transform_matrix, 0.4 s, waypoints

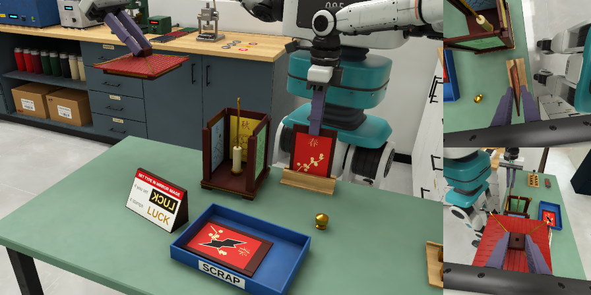R 459 -385 341, -14 70 -70, 98 21 0, 35. L 293 46 169, 0 0 -100, -98 -21 0, 19. Base. Camera 1132 348 555, -72 -51 -46, -58 81 1
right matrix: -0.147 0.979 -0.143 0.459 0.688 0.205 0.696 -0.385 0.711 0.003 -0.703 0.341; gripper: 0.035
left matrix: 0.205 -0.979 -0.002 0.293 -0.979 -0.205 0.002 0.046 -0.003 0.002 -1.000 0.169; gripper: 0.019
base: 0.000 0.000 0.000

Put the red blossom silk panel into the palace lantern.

right matrix: -0.149 0.977 -0.152 0.459 0.691 0.213 0.691 -0.385 0.707 -0.002 -0.707 0.342; gripper: 0.000
left matrix: 0.206 -0.978 -0.001 0.293 -0.978 -0.206 0.002 0.046 -0.002 0.001 -1.000 0.173; gripper: 0.000
base: -0.001 0.000 0.000
